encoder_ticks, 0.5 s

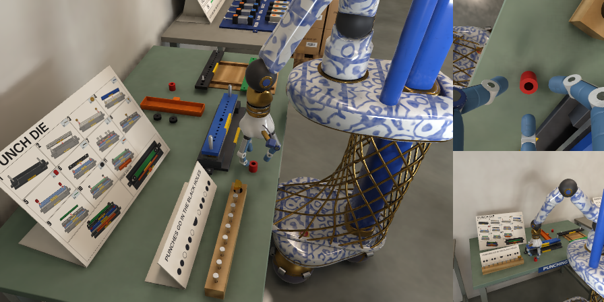R joints -78 40 -27 116 34 31 28, 293 342 878, 1 0 -100, 100 -1 1, 52, tips 0 -34 147, 30 17 146, -29 17 147. Torso joints 593. Base. Camera 227 1063 1530, 15 -73 -66, -98 -20 0
1159,2507,1740,3364,2433,2405,2362,52,0,-34,147,30,17,146,-29,17,147,593,0,0,2048

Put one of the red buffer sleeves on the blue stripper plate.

1181,2536,1766,3359,2451,2380,2345,40,0,-25,147,24,14,146,-23,13,147,592,0,0,2048
